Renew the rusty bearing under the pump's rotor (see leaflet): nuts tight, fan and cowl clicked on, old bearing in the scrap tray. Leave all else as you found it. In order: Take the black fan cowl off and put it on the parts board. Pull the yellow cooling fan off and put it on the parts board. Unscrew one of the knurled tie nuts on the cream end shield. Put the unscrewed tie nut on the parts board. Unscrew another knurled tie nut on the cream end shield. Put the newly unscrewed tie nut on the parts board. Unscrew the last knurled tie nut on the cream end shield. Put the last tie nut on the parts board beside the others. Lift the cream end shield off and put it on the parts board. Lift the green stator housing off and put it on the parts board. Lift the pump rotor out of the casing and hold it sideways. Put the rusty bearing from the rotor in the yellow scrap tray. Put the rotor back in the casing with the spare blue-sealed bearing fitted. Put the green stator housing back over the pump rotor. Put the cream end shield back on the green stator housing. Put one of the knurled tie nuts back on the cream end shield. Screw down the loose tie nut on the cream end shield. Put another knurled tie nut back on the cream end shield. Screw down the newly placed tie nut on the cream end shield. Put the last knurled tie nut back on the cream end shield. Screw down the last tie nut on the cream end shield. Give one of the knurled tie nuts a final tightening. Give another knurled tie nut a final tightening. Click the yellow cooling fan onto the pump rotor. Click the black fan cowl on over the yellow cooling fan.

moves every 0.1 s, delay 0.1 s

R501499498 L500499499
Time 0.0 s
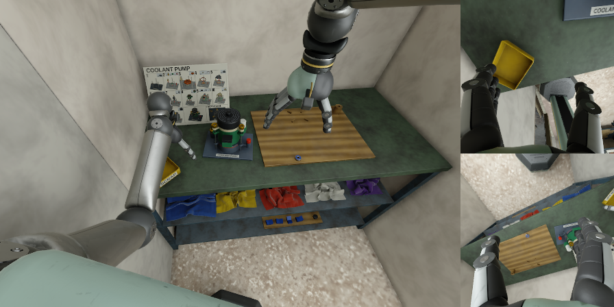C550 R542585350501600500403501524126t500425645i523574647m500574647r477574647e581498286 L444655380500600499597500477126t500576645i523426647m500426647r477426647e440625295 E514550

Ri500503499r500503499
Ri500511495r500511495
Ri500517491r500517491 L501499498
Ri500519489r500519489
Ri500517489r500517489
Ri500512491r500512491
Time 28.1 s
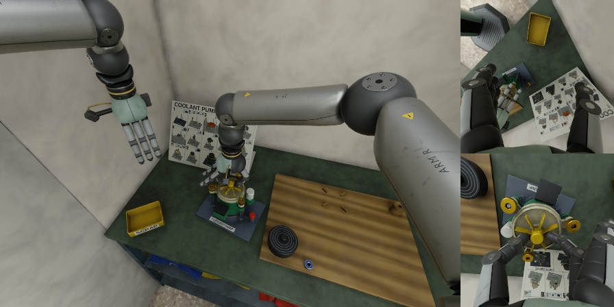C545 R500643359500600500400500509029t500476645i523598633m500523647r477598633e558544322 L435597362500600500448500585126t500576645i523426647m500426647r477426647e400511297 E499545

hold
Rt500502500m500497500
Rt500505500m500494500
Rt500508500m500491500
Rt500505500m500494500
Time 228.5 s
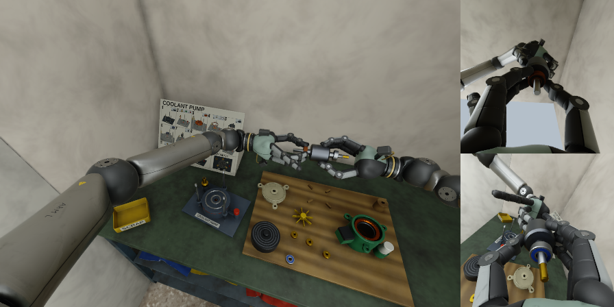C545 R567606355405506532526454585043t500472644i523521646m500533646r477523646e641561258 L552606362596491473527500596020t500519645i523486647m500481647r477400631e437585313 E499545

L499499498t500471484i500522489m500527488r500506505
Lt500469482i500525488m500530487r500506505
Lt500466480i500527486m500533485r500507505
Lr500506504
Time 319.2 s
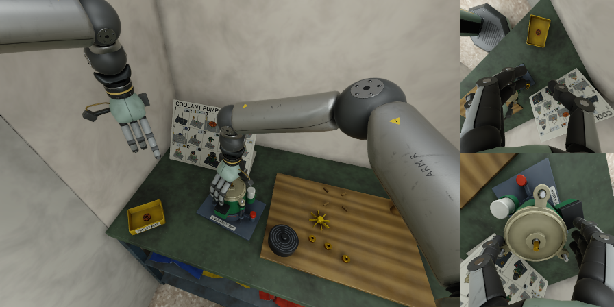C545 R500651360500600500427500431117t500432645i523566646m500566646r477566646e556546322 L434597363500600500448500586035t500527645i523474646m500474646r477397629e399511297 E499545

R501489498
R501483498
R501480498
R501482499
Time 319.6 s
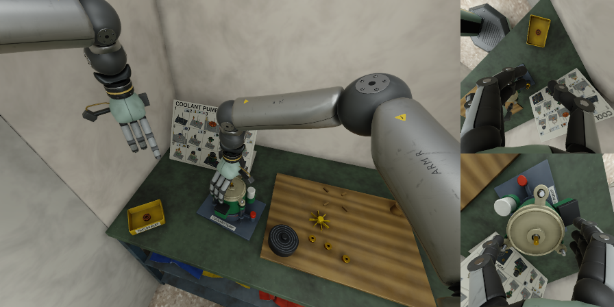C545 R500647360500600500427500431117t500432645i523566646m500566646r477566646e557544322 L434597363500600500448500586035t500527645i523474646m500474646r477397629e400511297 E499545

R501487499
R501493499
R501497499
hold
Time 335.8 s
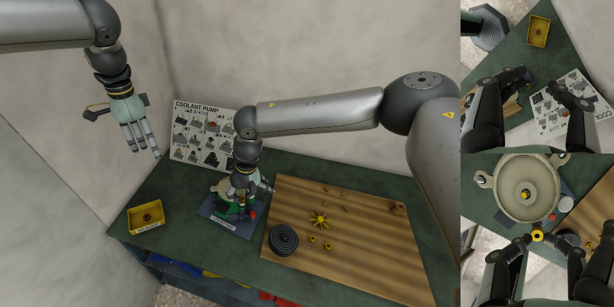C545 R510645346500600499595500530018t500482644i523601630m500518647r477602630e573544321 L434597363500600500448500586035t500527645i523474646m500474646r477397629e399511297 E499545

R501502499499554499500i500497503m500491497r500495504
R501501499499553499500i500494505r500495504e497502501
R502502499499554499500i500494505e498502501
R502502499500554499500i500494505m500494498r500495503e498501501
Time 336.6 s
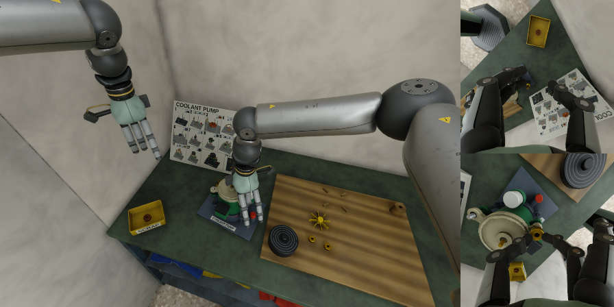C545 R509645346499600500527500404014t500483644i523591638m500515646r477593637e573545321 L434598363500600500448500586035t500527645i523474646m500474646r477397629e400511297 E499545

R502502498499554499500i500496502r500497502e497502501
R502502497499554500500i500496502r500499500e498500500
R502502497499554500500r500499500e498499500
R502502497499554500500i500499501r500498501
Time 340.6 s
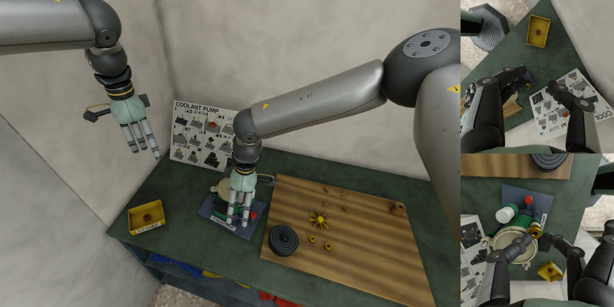C545 R509644345500600500491500400015t500483645i523602629m500516646r477603629e565528319 L434598363500600500448500586035t500527645i523474646m500474646r477397629e399511297 E499545

R501500499500447500500e500503501
R501499499501446500500e500503501
R501499499501445501500e500503501
R501500499500445501500e500503501
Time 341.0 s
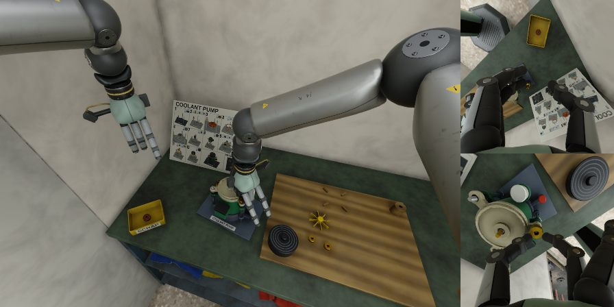C545 R510644345500600500566500425015t500483645i523602629m500516646r477603629e565528319 L434598363500600500448500586035t500527645i523474646m500474646r477397629e399511297 E499545

R501499500501446500500
R501499499501446500500e497500500
R501499499501446500500e501504501
R501500499501446501500e500503501
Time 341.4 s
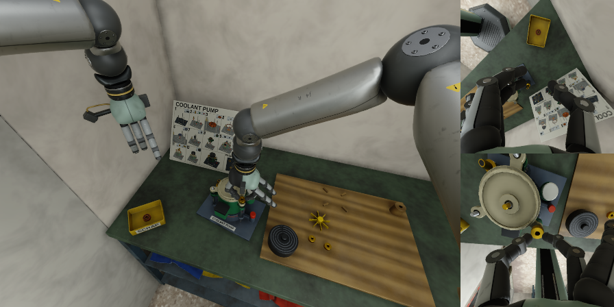C545 R510644345500600500600500497015t500483645i523602629m500516646r477603629e565528319 L434598363500600500448500586035t500527645i523474646m500474646r477397629e399511297 E499545

R501499500501446501500e500503501
R501499499501446500500
R500500499500449500500
R500503499500466500500
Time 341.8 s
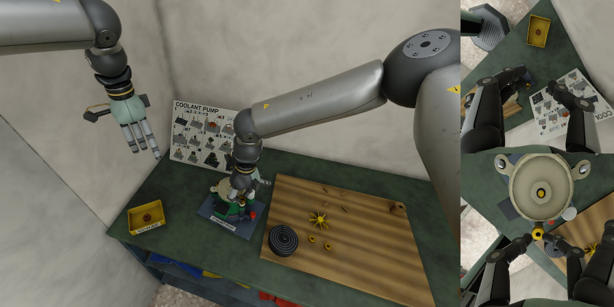C545 R510644346500600500570500571015t500483645i523602629m500516646r477603629e565528319 L434598363500600500448500586035t500527645i523474646m500474646r477397629e399511297 E499545

R500507499500489500500
R501506498500519500500
R501505498500542500500
R502504497499553500500m500501502
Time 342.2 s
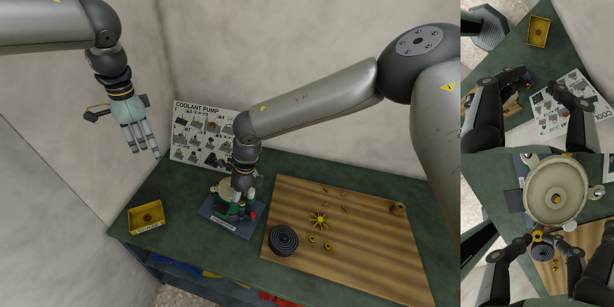C545 R510645346500600500556500583015t500483645i523602629m500515645r477603629e563528319 L434598363500600500448500586035t500527645i523474646m500474646r477397629e399511298 E499545

R502503496499555500500
R502503496499555500500
R501503496499556500500m500501502
R501502497499556500500
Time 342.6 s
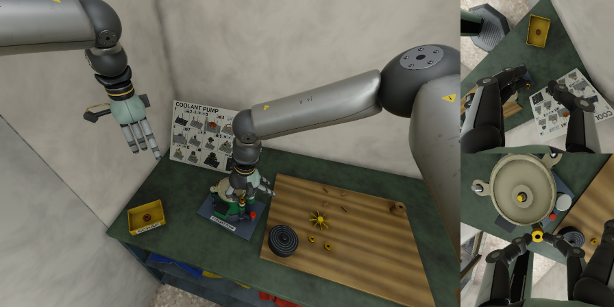C545 R510646346500600501598500519016t500483645i523602629m500516646r477603629e568534320 L434598363500600500448500586035t500527645i523474646m500474646r477397629e399511297 E499545

R501502497499556500500
R501502498499556500500e505516502
R502501498499556500500m500496499e502511501
R502501499500556500500t500500501
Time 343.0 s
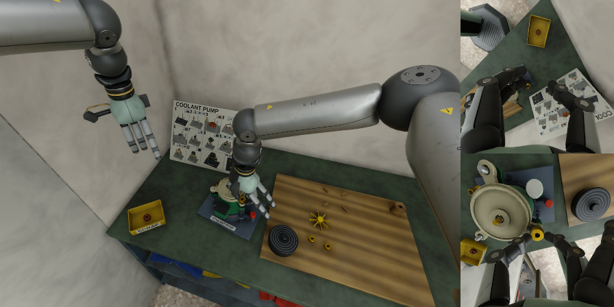C545 R509646345500600500580500441019t500482645i523602629m500519648r477603629e571541321 L434598363500600500448500586035t500527645i523474646m500474646r477397629e399511298 E499545

R503502498499556499500m500496498
R503501498499556499500m500496498
R503502498499555499500t500502500m500496498e500505501
R503502498499556500500e499500500
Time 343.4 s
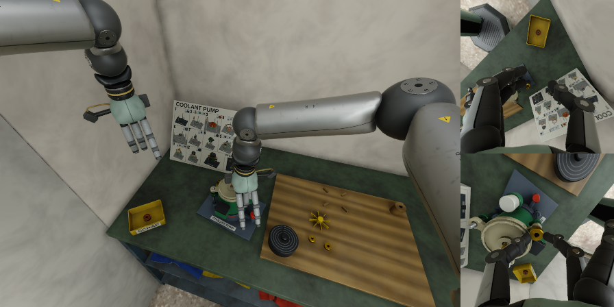C545 R509646345500600500512500401018t500481646i523602629m500517647r477603629e573546321 L434598363500600500448500586035t500527645i523474646m500474646r477397629e399511297 E499545

R502502498499556500500e499503500
R503502497499556499500t500503499e499504501
R502502497499556499500e497501501
R502503497499556500500t500504499e498500500
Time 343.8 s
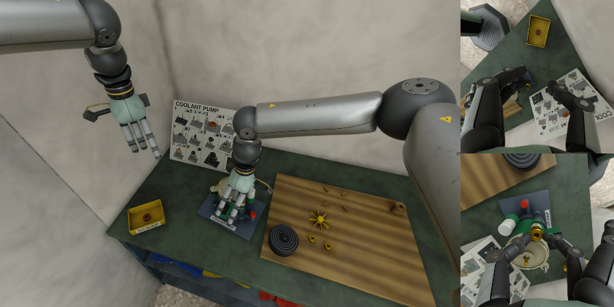C545 R509646346500600501435500424018t500481646i523602629m500516647r477603629e573546321 L434598363500600500448500586035t500527645i523474646m500474646r477397629e399511297 E499545

R501502497499555500500m500498499
R501501497499555500500e500503501
R501502498499556500500t500504499e500502501
R501502499499556500500t500505499e497499500
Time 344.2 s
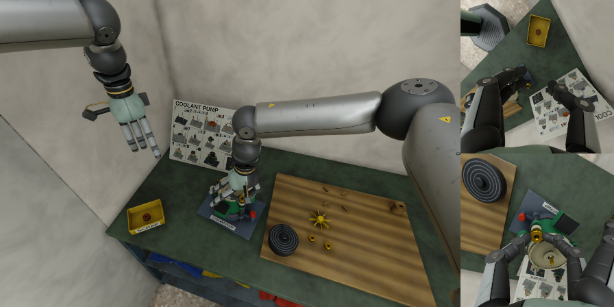C545 R509646346500600500400500495018t500481645i523602629m500516646r477603629e573546321 L434597363500600500448500586035t500527645i523474646m500474646r477397629e399511297 E499545

R501501499499555500500m500497499
R500501499500554500500e500502501
R501502499500555500500t500504499e500502501
R501502499499555500500
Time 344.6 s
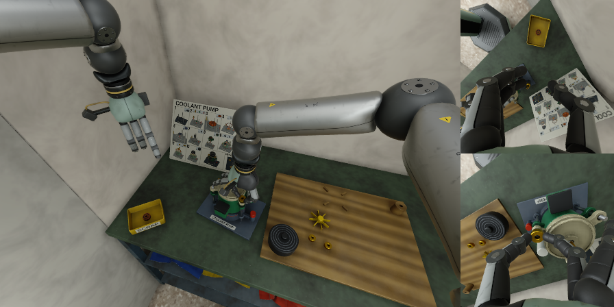C545 R509646346500600500428500570017t500482645i523602629m500517646r477603629e573546322 L434597363500600500448500586035t500527645i523474646m500474646r477397629e399511297 E499545

R501501499499552500500m500496500e502513500
R502497499500535500500
R502493499
R501493499
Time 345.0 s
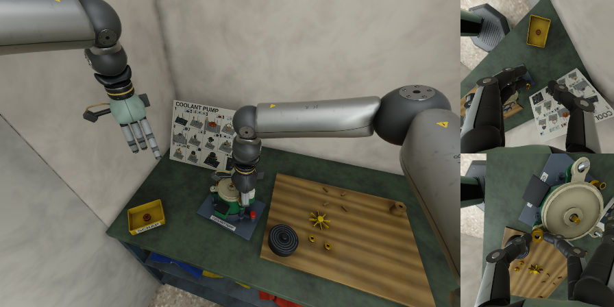C545 R509645346500600500490500600017t500482645i523602629m500517647r477603629e574548321 L434597363500600500448500586035t500527645i523474646m500474646r477397629e399511297 E499545

R501496498500500500500t500501499
R501498498t500498500m500502500
hold
R500499499500498500500
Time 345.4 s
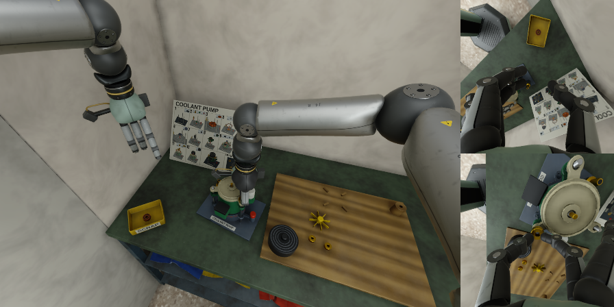C545 R509644345500600500492500600011t500485644i523602629m500513646r477603629e574548321 L434597363500600500448500586035t500527645i523474646m500474646r477397629e399511297 E499545

R500499499500481500500
R500499499501460500500
R500499499501450501500e494488500
R500499498500448500500
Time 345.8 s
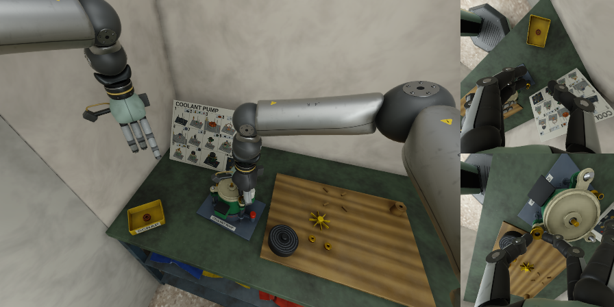C545 R509644346500600500463500593015t500483644i523602629m500516646r477603629e574546321 L434597363500600500448500586035t500527645i523474646m500474646r477397629e399511297 E499545

R500499498500448500500
R500500498501448501500e495487499
R500499499501448501500
R501499498501448500500
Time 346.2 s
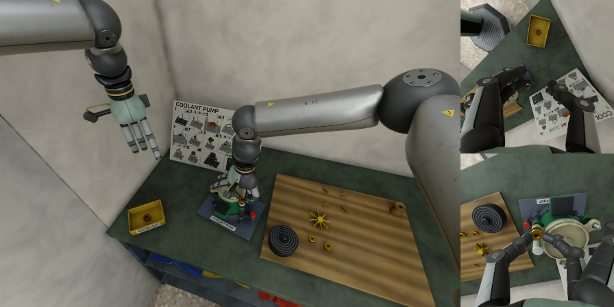C545 R509644346500600500408500540015t500483644i523602629m500516646r477603629e572540321 L434598363500600500448500586035t500527645i523474646m500474646r477397629e399511297 E499545

R500499498500448500500
R501499498500448500500e491487499
R501499499501448500500
R500499499501448501500
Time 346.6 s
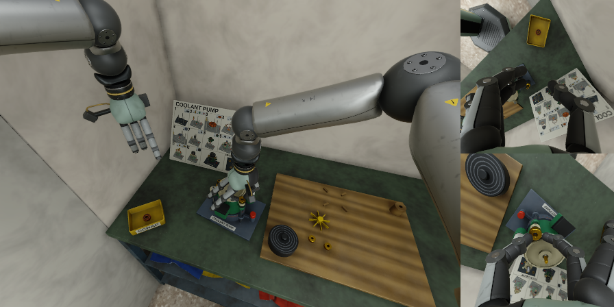C545 R509644345500600500407500463015t500483644i523602629m500516646r477603629e569535320 L434598363500600500448500586035t500527645i523474646m500474646r477397629e399511297 E499545

R500500498501448501500e489488498
R501499498501449500500
R502499498501448500500e495496499
R501499499500447500500e500503501
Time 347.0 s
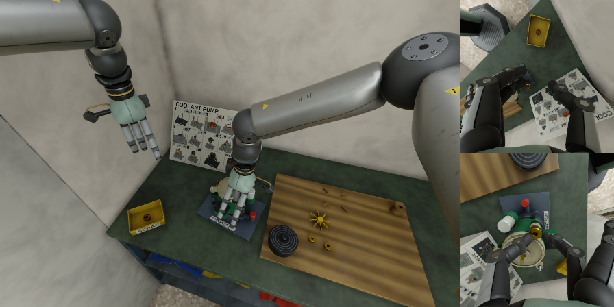C545 R509644345500600500460500408015t500483644i523602629m500516646r477603629e565529319 L434598363500600500448500586035t500527645i523474646m500474646r477397629e399511297 E499545

R502499499500448500500e500503501
R502499499501448500500e499500500
R501500499501449501500e498500500
R501499499501448501500e500503501
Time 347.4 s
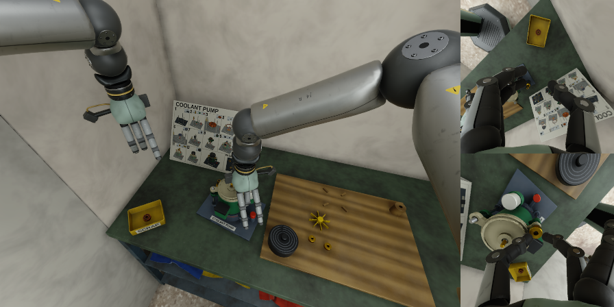C545 R510644345500600500538500407015t500483644i523602629m500516646r477603629e565529319 L434598363500600500448500586035t500527645i523474646m500474646r477397629e399511297 E499545

R501499499501448500500e499502501
R501500499501448500500e499503501
R501499500501448500500
R501499499500448500500e499501500
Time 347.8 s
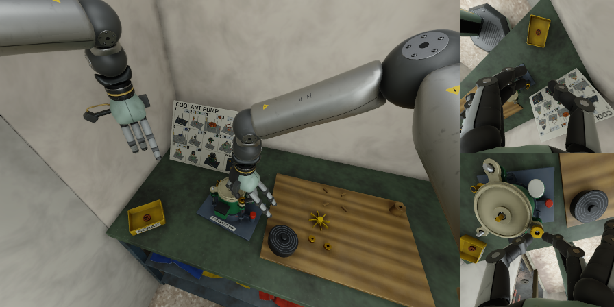C545 R509644345500600500592500461015t500483644i523602629m500516646r477603629e565529319 L434598363500600500448500586035t500527645i523474646m500474646r477397629e399511297 E499545

R501499499500448500500e501505501
R501500499501450500500e500504501
R501503499501468501500
R501508498500490500500
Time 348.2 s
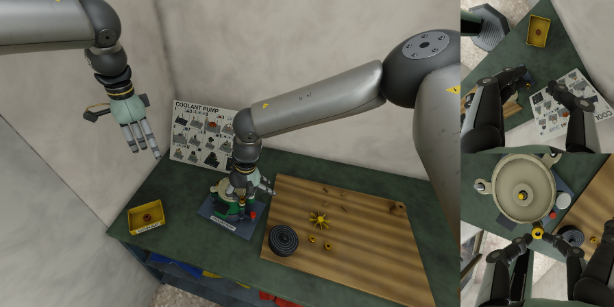C545 R510644346500600500593500537015t500483644i523602629m500516646r477603629e565529319 L434598363500600500448500586035t500527645i523474646m500474646r477397629e399511297 E499545

R501507499500518500500
R500505498499540500500
R501505497499551500500m500502502
R501504497499554500500t500499501
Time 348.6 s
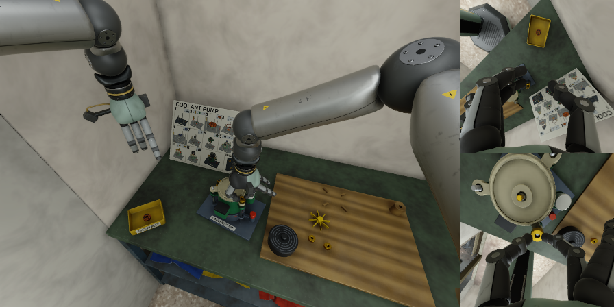C545 R510646346500600500598500519014t500483644i523602629m500515645r477603629e566532320 L434598363500600500448500586035t500527645i523474646m500474646r477397629e399511298 E499545

R500504497499553501500m500503503
R501502498499553500500
R501502498499554500500
R501501498500554500500m500498500e503509501
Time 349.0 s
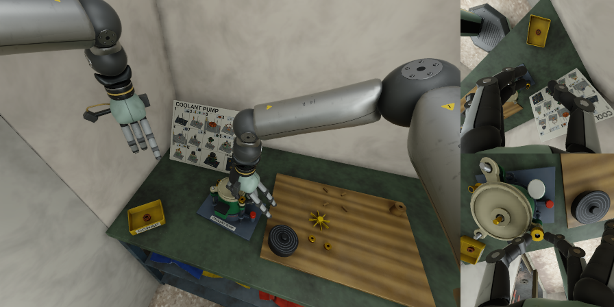C545 R509646346500600500583500444019t500482645i523602629m500519648r477603629e570539321 L434598363500600500448500586035t500527645i523474646m500474646r477397629e399511297 E499545

R501501498500553499500m500497500
R502501498499553499500m500496499
R502501498499554500500e503514501
R503501499499554500500t500502499m500496498
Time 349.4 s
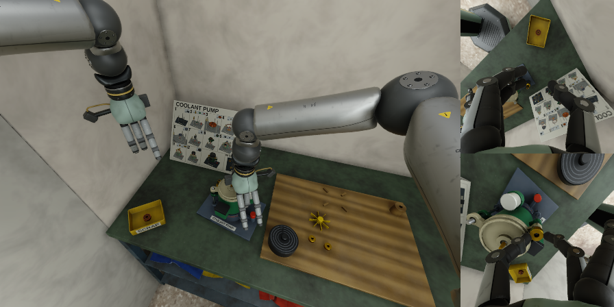C545 R509646345500600500519500402020t500481646i523602629m500518648r477603629e572544321 L434598363500600500448500586035t500527645i523474646m500474646r477397629e399511297 E499545

R503501498499554500500e500504500
R503501498499554499500t500503499
R502501497499553499500t500503499m500496498e499503501
R502501497499553500500e498499500
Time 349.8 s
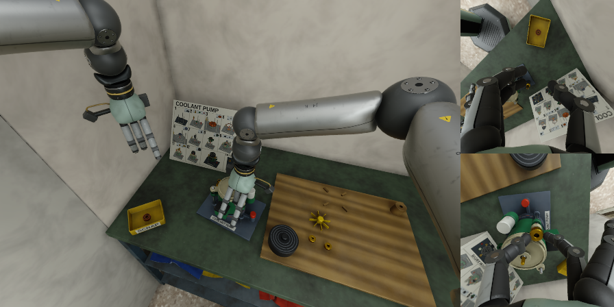C545 R509646346500600500443500418019t500481645i523602629m500517647r477603629e573546321 L434597363500600500448500586035t500527645i523474646m500474646r477397629e399511297 E499545

R502501497499553500500t500504499m500496498
R502501497499553500500e498502501
R501501497499554500500t500505499
R500502497499553500500m500495499e498501501
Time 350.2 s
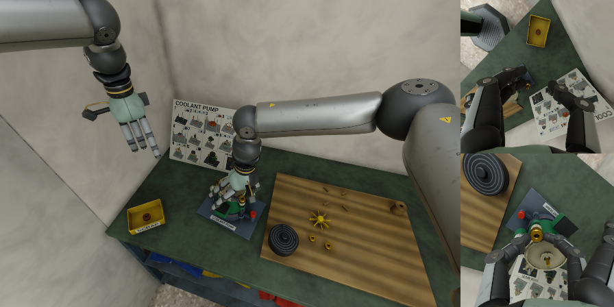C545 R509646346500600500402500482018t500481645i523602629m500517646r477603629e573546321 L434597363500600500448500586035t500527645i523474646m500474646r477397629e399511297 E499545

R501502497499553500500e498502500
R500501498499552500500e497499500
R500501498499553500500e498501500
R500501498500553500500t500505499
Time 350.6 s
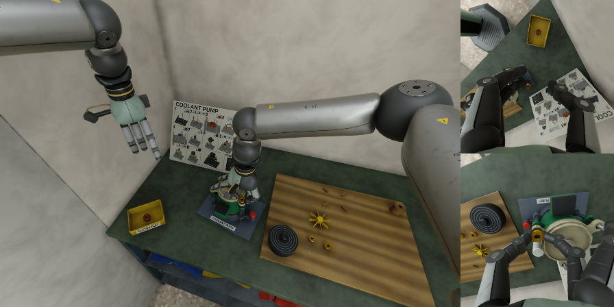C545 R509646346500600500418500557018t500482645i523602629m500517647r477603629e573546321 L434598363500600500448500586035t500527645i523474646m500474646r477397629e399511297 E499545

R500501498500553500500
R501501498499550500500m500494499e503513501
R500497498500533500500
R500493499500514500500t500504498e498495500
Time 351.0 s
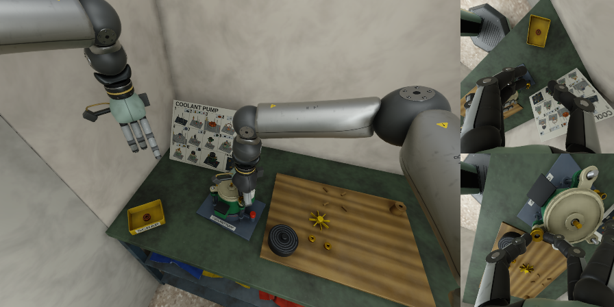C545 R509646346500600500481500598017t500482645i523602629m500517647r477603629e574550321 L434597363500600500448500586035t500527645i523474646m500474646r477397629e399511297 E499545

R500493499e498493500
Rt500501499e498495500
Rt500498501m500502500
Rt500497502m500504501
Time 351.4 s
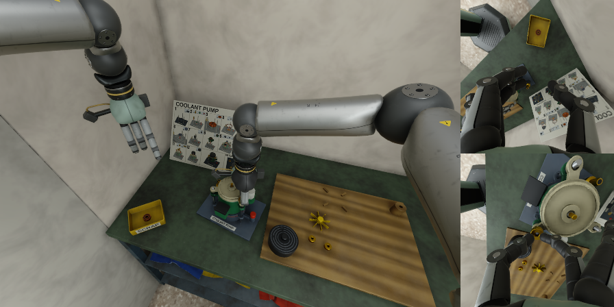C545 R509644346500600500493500600008t500486644i523602629m500512646r477603629e574547321 L434597363500600500448500586035t500527645i523474646m500474646r477397629e399511297 E499545

R501499499500497500500t500497501
R500499499501479500500
R500499498501459500500
R500499498500449500500e496488500
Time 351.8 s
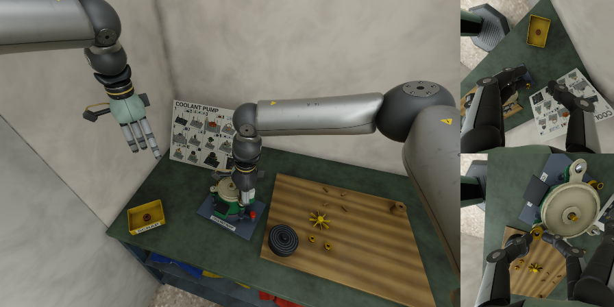C545 R509644346500600500479500598014t500483645i523602629m500515647r477603629e573546321 L434597363500600500448500586035t500527645i523474646m500474646r477397629e399511297 E499545

R500499498500447501500
R500499498501447500500
R501500499501446500500e491488500
R500499499500446500500
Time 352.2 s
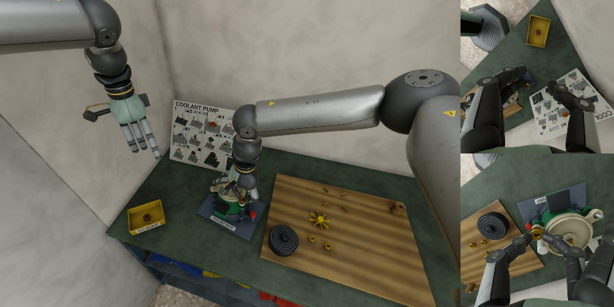C545 R509644345500600500417500555015t500483645i523602629m500515647r477603629e572541321 L434597363500600500448500586035t500527645i523474646m500474646r477397629e399511297 E499545

R500499498500447501500e492487499
R500500497501446501500
R501499499501446500500
R501499499501447500500e489486498
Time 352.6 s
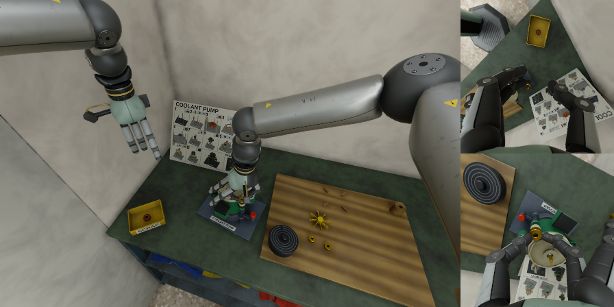C545 R509645345500600500403500477015t500483645i523602629m500515647r477603629e569536320 L434598363500600500448500586035t500527645i523474646m500474646r477397629e399511297 E499545

R500499498501447500500
R501499498500447500500
R501499498500447500500e496495499
R501500499501446501500
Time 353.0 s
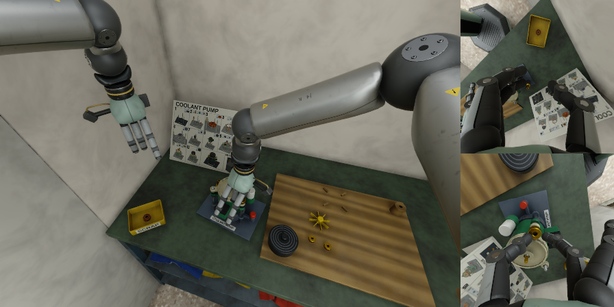C545 R509644345500600500449500414015t500483645i523602629m500515647r477603629e565529319 L434598363500600500448500586035t500527645i523474646m500474646r477397629e399511297 E499545

R501499499501446501500e499500500
R502499499501446500500e501503501
R502500499501446500500e500503501
R502499500501446500500e500504501
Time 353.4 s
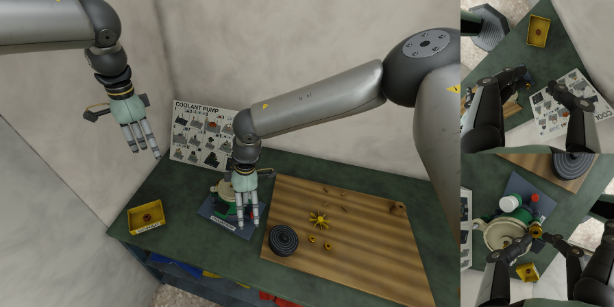C545 R509644345500600500527500404015t500483645i523602629m500515647r477603629e565528319 L434597363500600500448500586035t500527645i523474646m500474646r477397629e399511297 E499545

R501499499501447500500e499503501
R501499499500447500500e499502501
R501499499500446500500
R501500499501446500500e498500500
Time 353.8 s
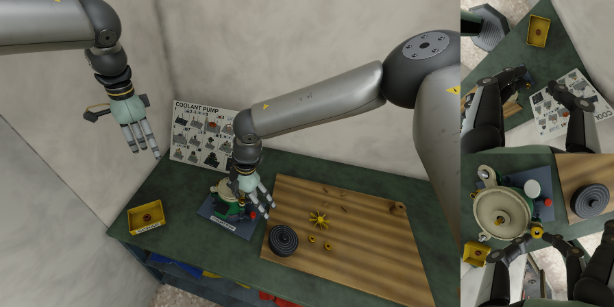C545 R510644345500600500588500453015t500483645i523602629m500515647r477603629e566529319 L434598363500600500448500586035t500527645i523474646m500474646r477397629e399511297 E499545

R501500499501450501500e500504501
R501504499500467501500e502508502
R501507499500490500500e502512503
R501506499500518500500e504517504
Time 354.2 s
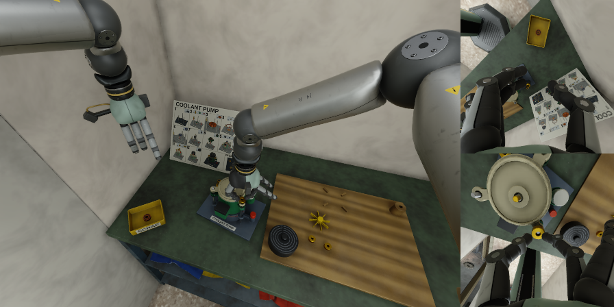C545 R510645346500600500598500519015t500483645i523602629m500515647r477603629e566529319 L434598363500600500448500586035t500527645i523474646m500474646r477397629e399511297 E499545

R500505498500541500500m500502501e506519504
R500505497499552500500e508518503
R500505498499555500500m500503502
R500504498499555500500
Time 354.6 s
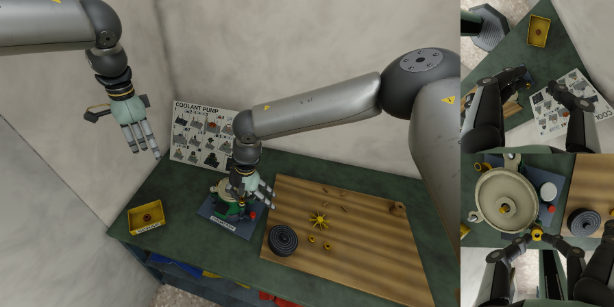C545 R510646346500600500596500472014t500483645i523602629m500514645r477603629e568535321 L434598363500600500448500586035t500527645i523474646m500474646r477397629e399511298 E499545

R500504497500555500500m500504503
R500504497500555500500e505513501
R500504498499555500500m500505504e503510501
R500504498499555500500m500506504e503515502
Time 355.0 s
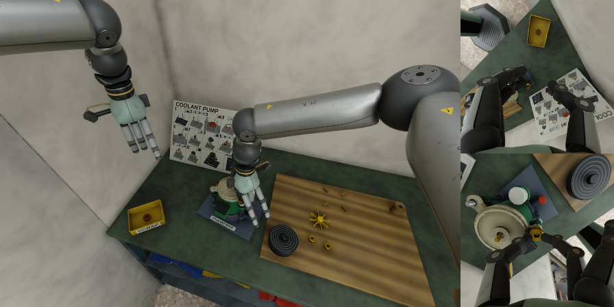C545 R509646346500600501546500411013t500482645i523602629m500513645r477603629e571540321 L434597363500600500448500586035t500527645i523474646m500474646r477397629e399511298 E499545

R500504498500555500500e503516501
R501504498500554500500m500507504e503516501
R501502498499555500500e502508501
R502502497499555500500t500500501m500499499e499504500
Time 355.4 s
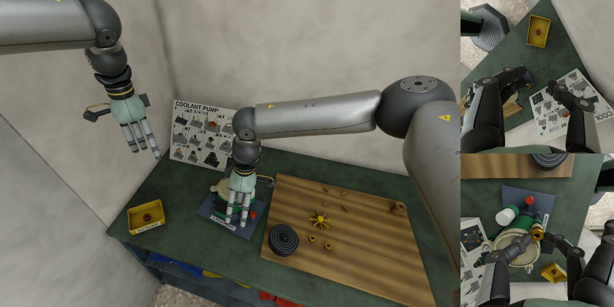C545 R509646346500600501468501405019t500482644i523602629m500519649r477603629e573546321 L434598363500600500448500586035t500527645i523474646m500474646r477397629e399511297 E499545

R501502496499555500500m500496498e498503500
R500500497499554500500e499502501
R499499498500554500500t500503500e498499501
R500500498500555500500t500504499m500497498e498501500
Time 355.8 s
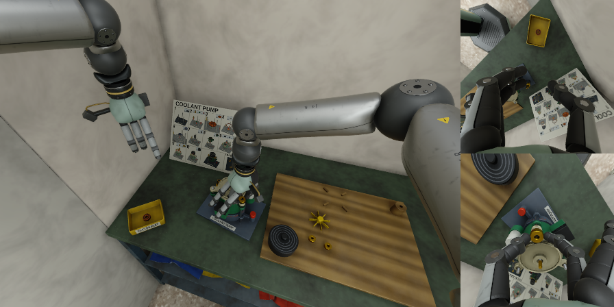C545 R509647345500600500409500458021t500480646i523602629m500518648r477603629e573547321 L434598363500600500448500586035t500527645i523474646m500474646r477397629e399511297 E499545

R500499498499554500500e499504500
R500499499499554501500t500505498e500501500
R500499499500553501500e500500500
R500499498500554500500t500505498m500496499e499497500
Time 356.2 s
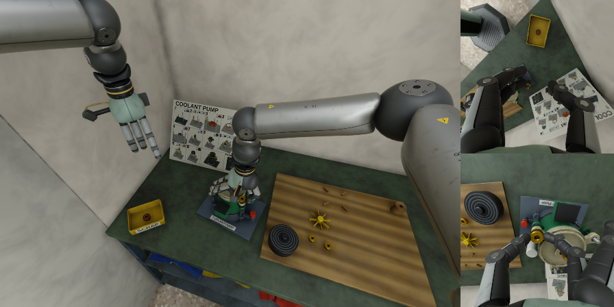C545 R509647345500600500407500537020t500480646i523602629m500518647r477603629e573546321 L434597363500600500448500586035t500527645i523474646m500474646r477397629e399511297 E499545

R500499499499554500500t500505498
R500499499499554500500t500505498e502509501
R501498499500551500500m500494498
R501495499500533500500t500505498
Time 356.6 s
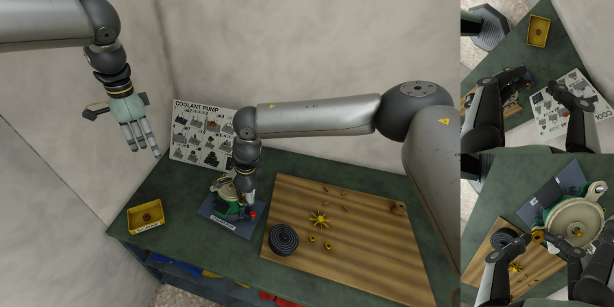C545 R509647346500600500464500593020t500481645i523602629m500519647r477603629e573548321 L434597363500600500448500586035t500527645i523474646m500474646r477397629e399511297 E499545

R501491499m500493498e500493500
R501491499500502500500t500505499
Rt500501500m500498499
Rt500498501m500502501
